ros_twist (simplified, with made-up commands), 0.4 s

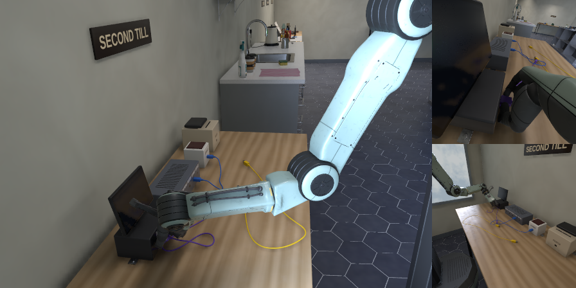R 648 125 29, 44 -3 -90, -8 -100 -1, 5, tips 19 40 128, 24 74 131, 8 54 75, -14 52 67. Base. Camera 228 865 668, 29 -88 -38, -96 -29 -5

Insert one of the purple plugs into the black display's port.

twist: {linear: {x: -0.007, y: -0.003, z: -0.001}, angular: {x: 0.00, y: 0.00, z: 0.00}}
gripper: {position: 0.004}
thumb: {thumb_x: -0.019, thumb_y: -0.068, thumb_z: 0.040}
index: {index_x: -0.015, index_y: 0.064, index_z: 0.041}
middle: {middle_x: 0.000, middle_y: 0.000, middle_z: 0.000}
ring: {ring_x: 0.000, ring_y: 0.000, ring_z: 0.000}
cmd_vel: {linear: {x: 0.000, y: 0.000}, angular: {z: 0.000}}
